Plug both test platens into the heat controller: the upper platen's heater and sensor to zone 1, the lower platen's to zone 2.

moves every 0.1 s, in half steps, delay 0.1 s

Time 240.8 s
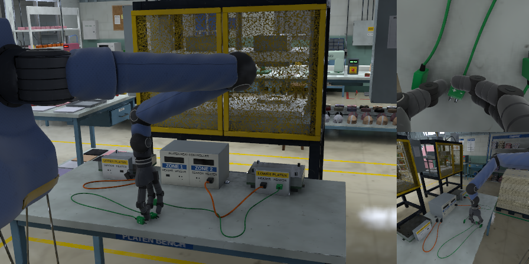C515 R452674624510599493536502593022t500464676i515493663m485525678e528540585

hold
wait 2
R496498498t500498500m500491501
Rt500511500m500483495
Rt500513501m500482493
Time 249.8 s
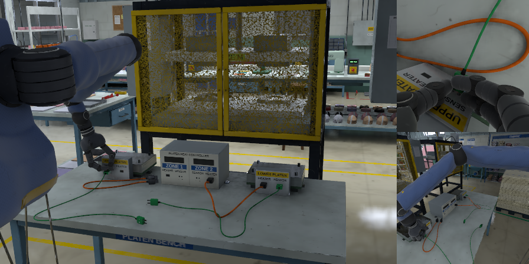C515 R388664723531595508405531498005t500473679i515493663m485507672e432526655

R494502479
R492500471
R494502470m500491496
R495502472499500501500t500503499m500493496
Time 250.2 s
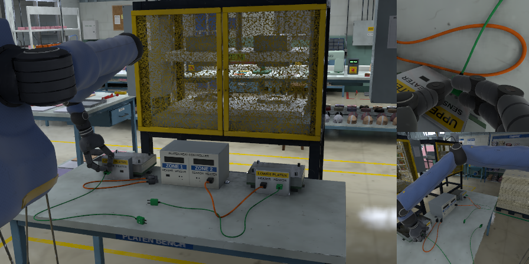C515 R387664720530595508405531497001t500474678i515493663m485504671e433525655

R492502474t500502500m500497498
R492500477
R492500486t500501500
R495498494t500502500m500499500
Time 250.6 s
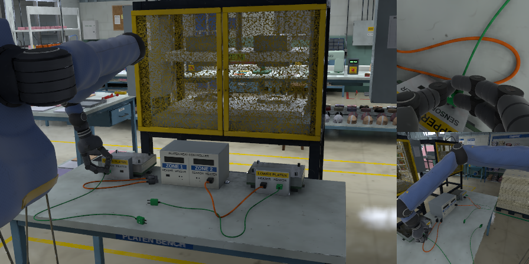C515 R386664715530595508405530497000t500477678i515493663m485496667e436525654

hold
Rt500501500
hold
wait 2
R497492497
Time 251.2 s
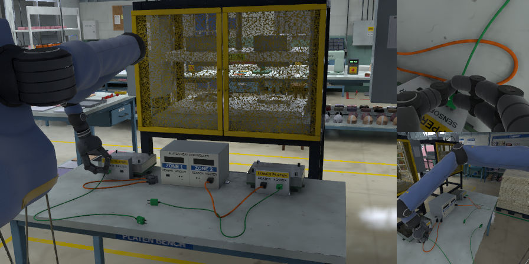C515 R386664714530595508405530497000t500479678i515493664m485495667e436525654

R496486496
R496478496
R497476494
R497482497
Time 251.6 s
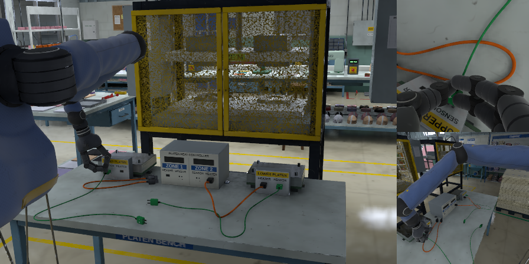C515 R385662714530595508405530497000t500479678i515493664m485495667e436523654

hold
hold
R499498499
R499496499t500499499i500525513m500525511
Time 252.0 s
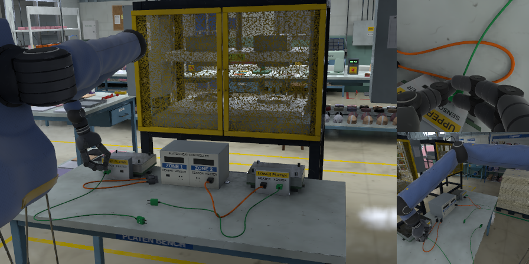C515 R385660713530595508405530497000t500479678i515493664m485495667e437522654

R501494501501504504500t500491499i500532514m500531511
R504494504502508511500i500532512m500529509
R508494506501510516500
R507492507501510516500
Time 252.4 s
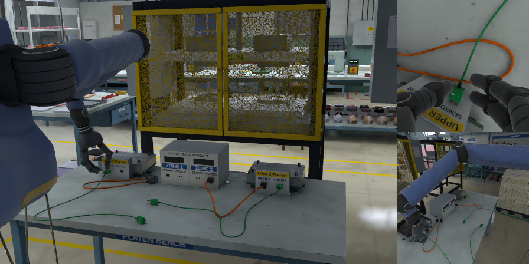C515 R386660714526596508404527500025t500473677i515520677m485522677e440522653

R504492507504510516500
R503492506504510516500
R504492504504510516500
R505492506504510516500
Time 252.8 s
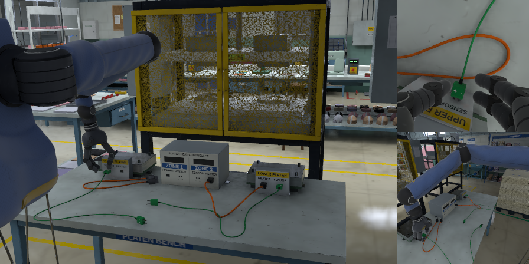C515 R387659716515599508401514508035t500470677i515528678m485528678e450524650

R507494504504510516500
R505492506504510516500
R505494506502510514500
R505494506504508513500
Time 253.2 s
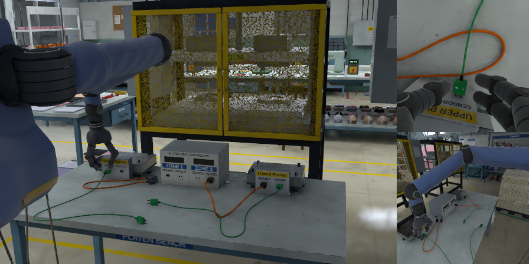C515 R389658717506599509401505515035t500470677i515528678m485528678e460526646

R501494501503504509500e523502489
hold
hold
hold
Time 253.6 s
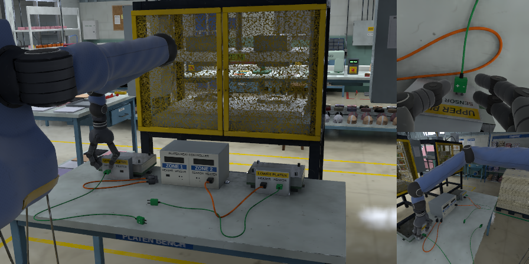C515 R389657718500599511402498518035t500470677i515528678m485528678e465526644

hold
R501508501
R503518503
R501522501
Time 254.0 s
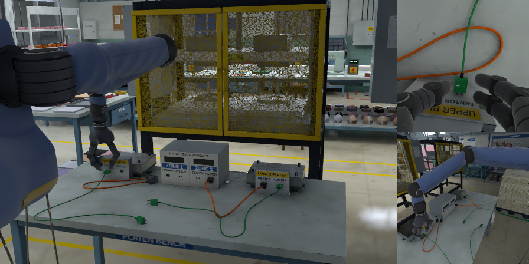C515 R390658718500599511402498518035t500470677i515528678m485528678e465526644

R500520500
R499520499
R497520497
hold
